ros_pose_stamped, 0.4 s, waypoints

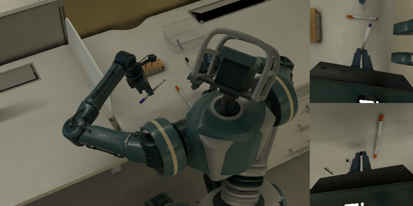R 408 -146 40, 32 7 -94, -11 99 4, 8. L 414 64 111, -9 -42 -90, -98 18 1, 8. Base. Camera -682 635 1466, 58 -31 -76, -47 -88 0
right_pose: {position: {x: 0.4082, y: -0.1461, z: 0.0399}, orientation: {x: -0.053, y: 0.985, z: 0.028, w: 0.164}}
right_gripper: {position: 0.0079}
left_pose: {position: {x: 0.4137, y: 0.0639, z: 0.1114}, orientation: {x: 0.623, y: -0.750, z: 0.138, w: 0.172}}
left_gripper: {position: 0.0076}
base: {forward: 0.0000, left: 0.0000, turn_left: 0.000}

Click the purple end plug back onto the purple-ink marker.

right_pose: {position: {x: 0.4013, y: -0.0839, z: 0.1270}, orientation: {x: 0.053, y: 0.957, z: 0.221, w: 0.180}}
right_gripper: {position: 0.0000}
left_pose: {position: {x: 0.4138, y: 0.0640, z: 0.1117}, orientation: {x: 0.623, y: -0.749, z: 0.138, w: 0.176}}
left_gripper: {position: 0.0003}
base: {forward: 0.0001, left: -0.0002, turn_left: 0.000}
